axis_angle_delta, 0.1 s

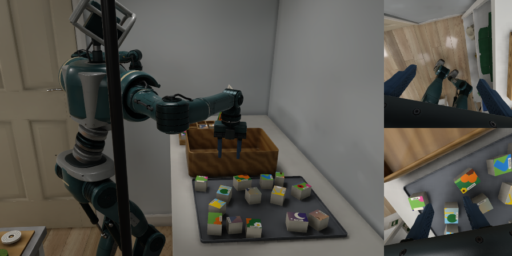R 250 -483 140, 1 0 -100, 62 -79 1, 54. L 379 263 191, 0 0 -100, 42 -91 0, 110. Base. Camera -568 -1120 630, 66 67 -35, 71 -70 1

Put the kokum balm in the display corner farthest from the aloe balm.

right position: -4.3 -3.5 -1.6; rotation: -0.19 0.38 -0.90 1.7
left position: 0.0 0.0 0.0
base: 0.0 0.0 0.0
